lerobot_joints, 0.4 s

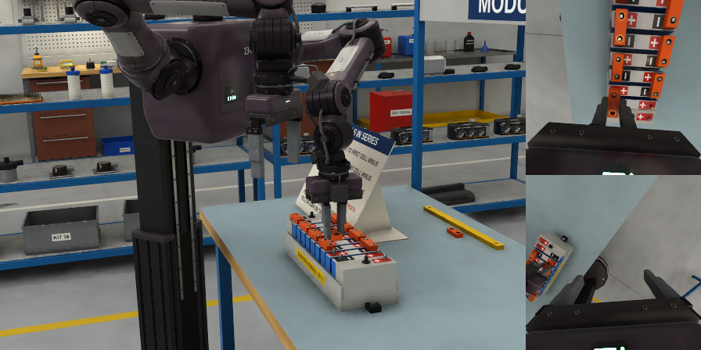R joints 152 54 -146 101 -84 31 121, 455 -380 364, 0 0 -100, 0 -100 0, 110. L joints 98 -5 -111 84 -69 10 135, 421 -91 148, -1 0 -100, 70 71 0, 19. Torso joints 858. Base. Camera 1059 -1394 638, -51 82 -24, 85 52 -3
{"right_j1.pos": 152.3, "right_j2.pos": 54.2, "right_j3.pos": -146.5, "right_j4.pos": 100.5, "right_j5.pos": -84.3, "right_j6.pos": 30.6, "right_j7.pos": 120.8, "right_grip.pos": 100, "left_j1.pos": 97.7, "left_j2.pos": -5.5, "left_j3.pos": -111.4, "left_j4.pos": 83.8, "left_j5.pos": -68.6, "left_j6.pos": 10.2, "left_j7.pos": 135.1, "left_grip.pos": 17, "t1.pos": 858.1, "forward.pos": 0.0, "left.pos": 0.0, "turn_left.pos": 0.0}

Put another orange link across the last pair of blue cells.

{"right_j1.pos": 152.4, "right_j2.pos": 54.3, "right_j3.pos": -146.5, "right_j4.pos": 100.7, "right_j5.pos": -84.3, "right_j6.pos": 30.6, "right_j7.pos": 120.9, "right_grip.pos": 100, "left_j1.pos": 94.8, "left_j2.pos": -7.2, "left_j3.pos": -113.4, "left_j4.pos": 79.3, "left_j5.pos": -67.2, "left_j6.pos": 8.9, "left_j7.pos": 134.4, "left_grip.pos": 0, "t1.pos": 858.6, "forward.pos": 0.0, "left.pos": -0.1, "turn_left.pos": 0.0}
